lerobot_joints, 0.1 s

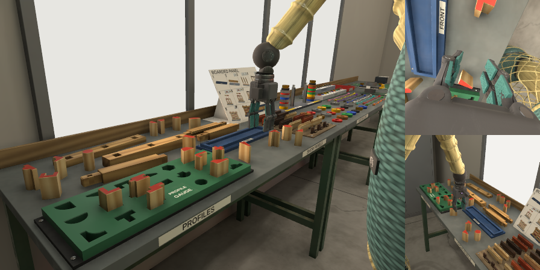R joints 170 33 -16 134 -50 -37 -48, 476 -432 107, 0 1 -100, -92 39 0, 50. Torso joints 550. Base. Camera 300 518 354, 37 -88 -29, -92 -39 1
{"j1.pos": 169.9, "j2.pos": 33.2, "j3.pos": -16.3, "j4.pos": 133.8, "j5.pos": -50.4, "j6.pos": -36.6, "j7.pos": -47.7, "grip.pos": 45, "t1.pos": 549.7, "forward.pos": 0.0, "left.pos": 0.0, "turn_left.pos": 0.0}

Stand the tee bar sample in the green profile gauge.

{"j1.pos": 169.9, "j2.pos": 29.5, "j3.pos": -24.9, "j4.pos": 132.4, "j5.pos": -43.2, "j6.pos": -32.3, "j7.pos": -60.4, "grip.pos": 45, "t1.pos": 548.8, "forward.pos": 0.0, "left.pos": 0.0, "turn_left.pos": 0.0}
